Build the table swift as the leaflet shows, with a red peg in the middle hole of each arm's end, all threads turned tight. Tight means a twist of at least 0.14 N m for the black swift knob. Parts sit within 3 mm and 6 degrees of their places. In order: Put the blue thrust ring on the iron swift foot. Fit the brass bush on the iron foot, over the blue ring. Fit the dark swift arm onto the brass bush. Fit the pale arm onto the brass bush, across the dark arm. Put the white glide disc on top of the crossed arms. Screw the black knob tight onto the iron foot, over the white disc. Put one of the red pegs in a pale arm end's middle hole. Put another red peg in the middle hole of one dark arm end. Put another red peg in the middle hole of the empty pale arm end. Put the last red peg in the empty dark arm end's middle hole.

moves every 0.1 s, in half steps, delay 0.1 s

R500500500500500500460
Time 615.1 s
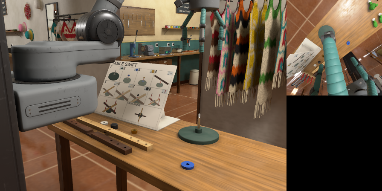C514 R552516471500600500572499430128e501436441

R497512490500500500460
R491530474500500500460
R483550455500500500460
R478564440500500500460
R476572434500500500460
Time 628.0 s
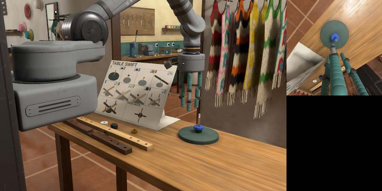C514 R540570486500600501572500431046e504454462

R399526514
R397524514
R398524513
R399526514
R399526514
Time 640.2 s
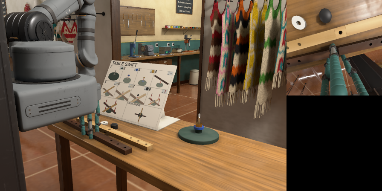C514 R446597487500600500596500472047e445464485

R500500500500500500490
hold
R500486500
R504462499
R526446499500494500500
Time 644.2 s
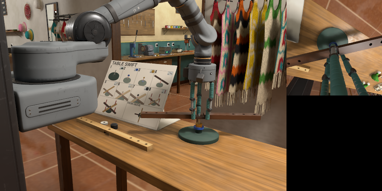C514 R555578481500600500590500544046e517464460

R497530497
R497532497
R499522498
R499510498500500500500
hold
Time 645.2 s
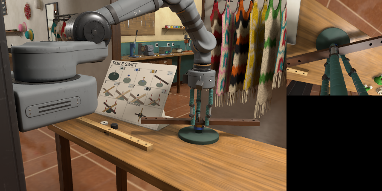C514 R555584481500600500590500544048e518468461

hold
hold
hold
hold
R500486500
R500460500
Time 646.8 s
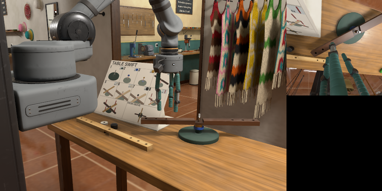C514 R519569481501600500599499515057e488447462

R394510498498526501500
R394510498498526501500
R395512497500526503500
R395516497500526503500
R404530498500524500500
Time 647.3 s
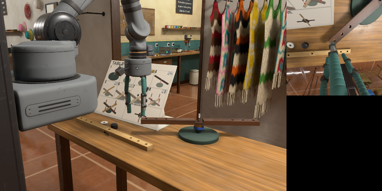C514 R487573480500600500599500488057e471444465

R418552499500522500500e463536531
R442564499498514501500e476550531
R472560500498506501500
R492542499
R500518500500502500500
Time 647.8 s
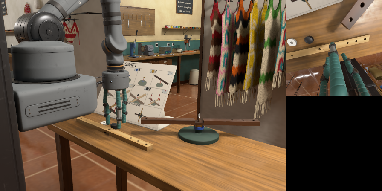C514 R474587480500600500597500477057e466455472

R500504500
hold
hold
R500522506
R498544510
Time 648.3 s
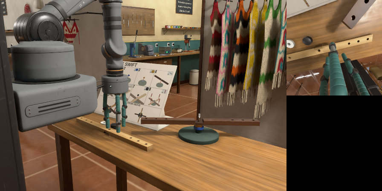C514 R474588480500600500597500476057e467457474

R496546508
R498534504
R500518500
Re487508485
Re485502482
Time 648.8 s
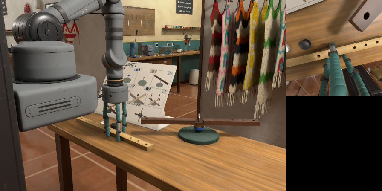C514 R473597482500600500597500476057e469465477

Re485502482
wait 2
R500500500500500500460
R500500500500500500460
R500500500500500500460
R500500500500500500460
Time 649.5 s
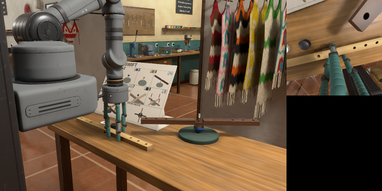C514 R473597482500600500597500476047e469465477

R500500500500500500490
R500500500500500500490
R500500500500500500490
hold
R502496499
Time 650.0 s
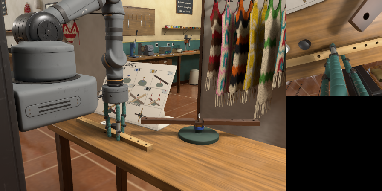C514 R473597482500600500597500476046e469465477

R503474497
R508450494500502500500
R526436475500508500500
R549436456500516500500e503450429
R567450443500522500500e518466425
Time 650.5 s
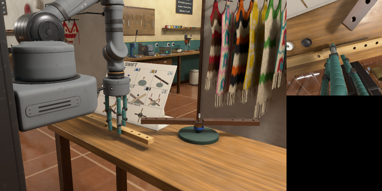C514 R477586478500600500596500472046e468453467

R574460435500524500500e540472435
R577468433500524500500e546474440
R578470434500524500500e542478441
R577468433498524501500e540482445
R575466434498524501500e538480449
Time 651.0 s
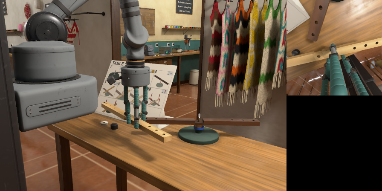C514 R498576460500600501587501451046e479446450

R576468435499524498500e539484454
R576470435499524498500
R577468433500524500500
R575468434500524500500
R578470437500524497500
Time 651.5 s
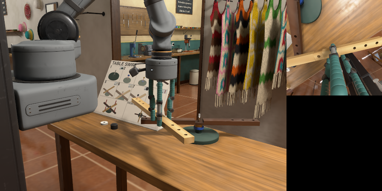C514 R518567442499600500574501433046e490442437

R581474444499524498500
R582480476500524500500
R578490512500524500500
R562500555500520497500
R545506588500514497500
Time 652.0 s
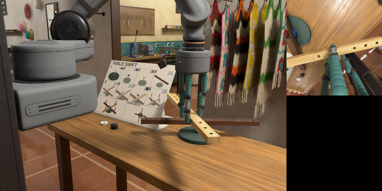C514 R540562435499600500557500418046e501446436

R534508602502512499500
R532510604502510499500
R535512601503510497500
R533514595503510497500
R523524567504508499500
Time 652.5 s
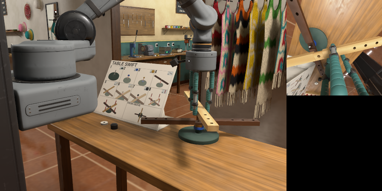C514 R550565462500600499547499412046e507455451

R511534538
R504524515
R501508502502500499500
hold
hold
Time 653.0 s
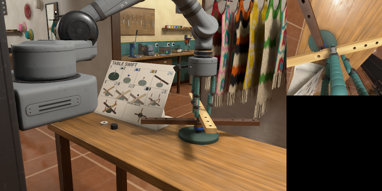C514 R552571469500600500544500410046e509459454

R500516500
R500532500
R500536500
R500530500
R499524498e501522502
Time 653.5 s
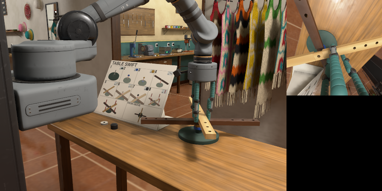C514 R552577469500600500544500410046e512463454

R497520497
R496516498
R499514498
R499510498
hold
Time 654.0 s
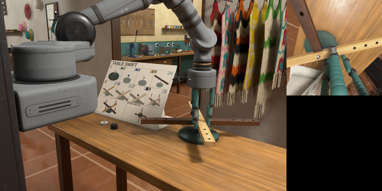C514 R552582469500600500544500410046e512467455

hold
hold
R499504498
R500510500
hold
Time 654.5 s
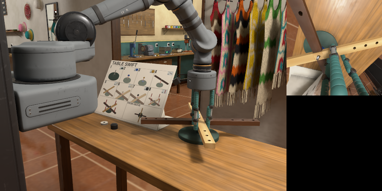C514 R552583469500600500544500410046e513468455

R500502500
hold
hold
R500500500500500500510
R500500500500500500508
hold
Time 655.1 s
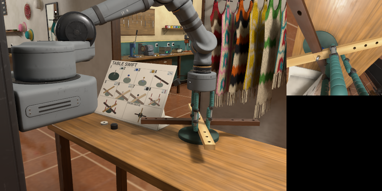C514 R552584469500600500544500410049e513468455

hold
R500486500
R500460500
R484442509500494500500
R457442521500488500500
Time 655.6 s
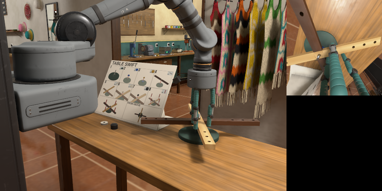C514 R551576470500600500546500411054e510463454

R432458534500482500500
R415484545498476501500
R408502549498474501500
R406508550498474501500
R407506547500474500500
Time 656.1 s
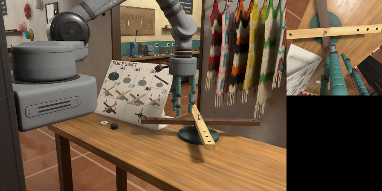C514 R532572480500600500562500421054e493455462

R404506547500472500500
R405506549500472500500
R406506550500474503500
R408506549500474503500
R405506549500474500500
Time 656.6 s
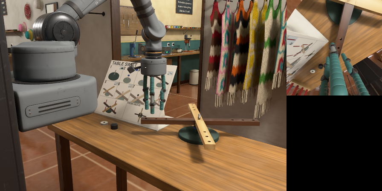C514 R506573494500600500580500440054e477453471

R405506549500474500500
R405506549501472502500e433506526
R407506547501474502500
R407506547500474500500
R407508547500472500500
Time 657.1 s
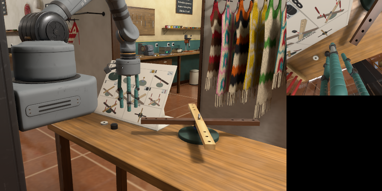C514 R480575507500600500592500462054e458454478

R408510549500474500500
R412524548501476502500
R426548539501478502500
R449562527501486502500
R475560513501494502500
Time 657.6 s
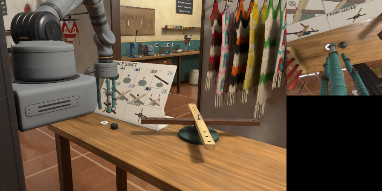C514 R457583519500600500599500483054e445462488

R493544504
R500520500
hold
hold
hold
